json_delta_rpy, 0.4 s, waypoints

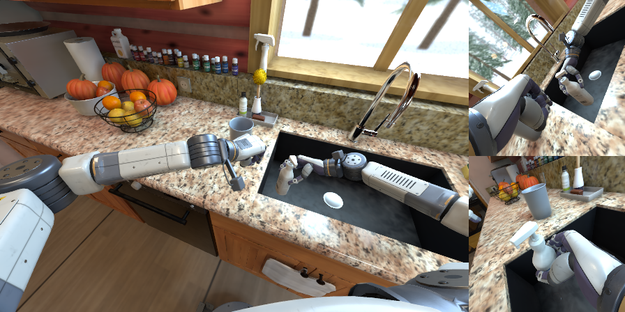R 499 -299 981, -10 78 -61, 99 13 0, 49, tips 16 16 124, 21 79 125, 4 81 125, -13 77 122, -28 83 109. L 491 -166 1104, 27 -33 -91, -28 87 -40, 0, tips 21 -45 80, 17 -48 125, 6 -44 74, -10 -40 66, -22 -39 60. Base. Head -11 46. Camera 130 -16 1521, 68 -14 -72, -20 -98 0

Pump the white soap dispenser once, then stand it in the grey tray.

{"right": {"position": {"x": 23.6, "y": -5.9, "z": 97.1}, "rotation": {"roll": 0.3, "pitch": 0.0, "yaw": -8.8}, "grip": 0.36, "thumb": {"thumb_x": 0.0, "thumb_y": 24.0, "thumb_z": -5.0}, "index": {"index_x": -0.7, "index_y": -14.4, "index_z": -2.2}, "middle": {"middle_x": 0.2, "middle_y": -6.9, "middle_z": -1.3}, "ring": {"ring_x": 0.8, "ring_y": -4.0, "ring_z": -1.1}, "little": {"little_x": 0.0, "little_y": -0.5, "little_z": 0.0}}, "left": {"position": {"x": -3.1, "y": 69.4, "z": 41.6}, "rotation": {"roll": 0.1, "pitch": 0.2, "yaw": -0.1}, "thumb": {"thumb_x": 0.0, "thumb_y": -0.1, "thumb_z": 0.0}, "index": {"index_x": -0.1, "index_y": -0.9, "index_z": 0.2}, "middle": {"middle_x": -0.1, "middle_y": 0.3, "middle_z": -0.5}, "ring": {"ring_x": 0.0, "ring_y": 0.0, "ring_z": -0.1}, "little": {"little_x": 0.0, "little_y": 0.0, "little_z": -0.1}}, "base": {"forward": -0.1, "left": -0.1, "turn_left": 0.0}}
